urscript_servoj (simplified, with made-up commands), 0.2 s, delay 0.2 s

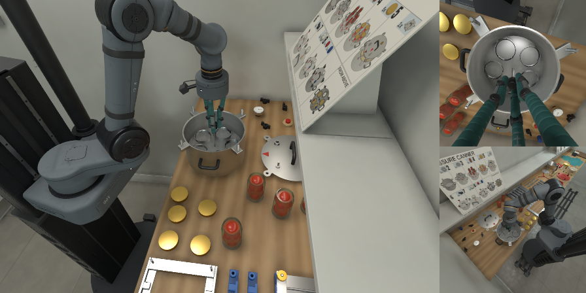R joints -34 -27 13 115 -17 63 -26, 336 349 151, -1 -2 -100, -94 35 0, 21. Torso joints 711. Base. Camera 597 -248 712, -27 65 -72, 94 34 -4
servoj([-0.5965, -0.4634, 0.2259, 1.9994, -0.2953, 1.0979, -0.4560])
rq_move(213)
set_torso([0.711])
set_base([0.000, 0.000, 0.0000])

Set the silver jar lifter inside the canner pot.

servoj([-0.5918, -0.4711, 0.2831, 2.0656, -0.2495, 0.9500, -0.4100])
rq_move(234)
set_base([0.000, 0.000, -0.0003])
